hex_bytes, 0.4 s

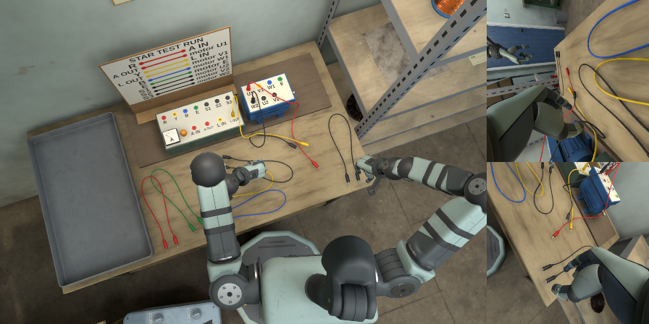R 412 1297 267, 17 94 -28, -54 33 78, 17, tips 13 19 104, 12 60 105, 6 36 62, -8 34 55. L 38 1341 320, -3 77 64, -100 -5 1, 17, tips 13 -18 104, 13 -60 105, 6 -36 62, -8 -33 55. Base. Camera 2268, 0 97 24, 100 0 0

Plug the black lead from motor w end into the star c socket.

800800800800800800C9E80080080080080080080080080080080080073F73B84083D9EF646C85800800800800800800800800800800800800800800800
